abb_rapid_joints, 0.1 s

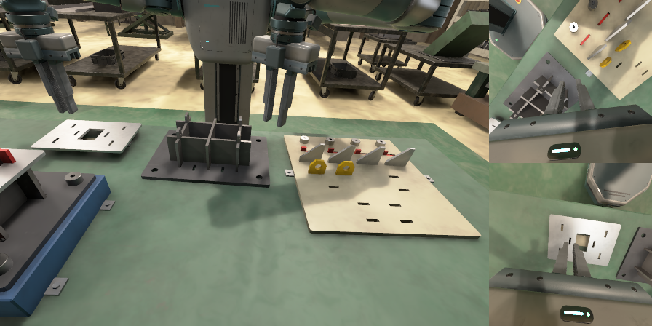R joints 105 67 -104 118 -85 87 -129, 508 -381 92, 0 0 -100, 1 100 0, 13. L joints 94 35 -87 110 94 -94 36, 561 140 117, 0 0 -100, 63 78 0, 28. Torso joints 640. Camera 1072 51 358, -80 4 -60, 1 100 6
T_ROB_R: MoveAbsJ [104.5,66.6,-103.8,118.0,-85.2,86.6,-128.9], vmax, fine, tool0;
T_ROB_R: g_MoveTo 12.5;
T_ROB_L: MoveAbsJ [93.9,34.9,-87.1,109.9,94.5,-93.6,36.4], vmax, fine, tool0;
T_ROB_L: g_MoveTo 27.7;
Set_torso [639.9];

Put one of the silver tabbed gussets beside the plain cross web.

T_ROB_L: MoveAbsJ [92.7,38.4,-86.9,110.5,93.4,-93.6,21.0], vmax, fine, tool0;
